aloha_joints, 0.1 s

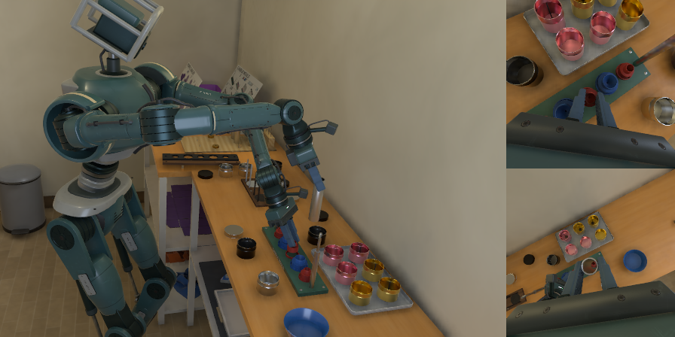R joints 110 23 -104 65 -85 65 -152, 669 -124 324, 49 13 -87, 26 -96 1, 27. L joints 88 4 -116 65 70 -47 61, 618 -17 69, 49 -12 -86, -26 -97 -1, 20. Torso joints 438. Base. Camera 715 -1199 830, -18 89 -41, 97 24 9
[1.529, 0.072, -2.030, 1.137, 1.214, -0.818, 1.072, 0.18, 1.916, 0.394, -1.824, 1.135, -1.479, 1.135, -2.655, 0.24, 0.438, 0.000, 0.000, 0.000]

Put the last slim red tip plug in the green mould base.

[1.517, 0.071, -2.032, 1.128, 1.206, -0.810, 1.072, 0.00, 1.917, 0.394, -1.824, 1.135, -1.479, 1.136, -2.654, 0.00, 0.438, 0.000, 0.000, 0.000]
